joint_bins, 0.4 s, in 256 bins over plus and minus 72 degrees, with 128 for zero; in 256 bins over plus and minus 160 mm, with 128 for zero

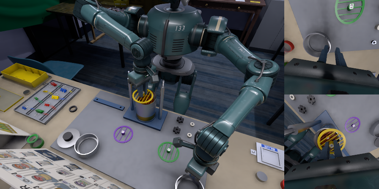R joints 120 13 -110 99 -63 74 10, 405 -2 190, 1 0 -100, 92 -39 1, 14. L joints 95 34 -107 60 -79 80 -84, 594 281 80, -1 0 -100, -95 31 1, 24. Torso joints 348. Base. Camera 859 208 672, -64 -30 -70, -41 91 -2

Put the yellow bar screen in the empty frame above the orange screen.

129 127 129 132 128 127 132 0 126 128 128 122 128 127 123 56 128 128 128 128
